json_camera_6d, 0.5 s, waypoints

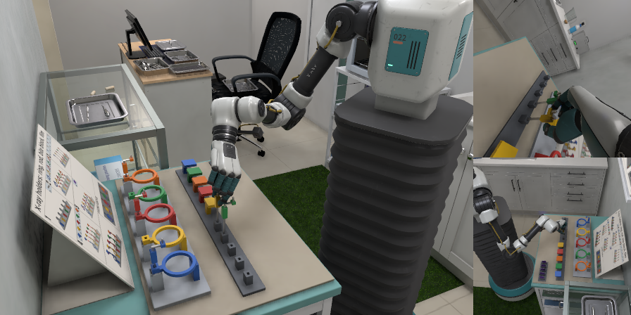R -45 100 1005, -37 89 26, 38 40 -84, 12, tips 15 28 124, 15 66 126, 6 43 74, -10 40 66, -21 39 60. Base. Camera 686, -1 -88 -48
{"arm": {"position": [-0.045, 0.100, 1.005], "rotation": [0.851, 0.208, 0.482, 0.376, 0.400, -0.836], "gripper": 0.012, "thumb": [0.015, 0.028, 0.124], "index": [0.015, 0.066, 0.126], "middle": [0.006, 0.043, 0.074], "ring": [-0.010, 0.040, 0.066], "little": [-0.021, 0.039, 0.060]}, "base": [0.000, 0.000, 0.000]}

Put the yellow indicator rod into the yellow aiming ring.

{"arm": {"position": [-0.045, 0.099, 1.005], "rotation": [0.852, 0.199, 0.484, 0.377, 0.408, -0.832], "gripper": 0.000, "thumb": [0.015, 0.036, 0.124], "index": [0.016, 0.055, 0.125], "middle": [0.006, 0.043, 0.074], "ring": [-0.010, 0.040, 0.066], "little": [-0.021, 0.039, 0.059]}, "base": [0.000, 0.000, 0.000]}
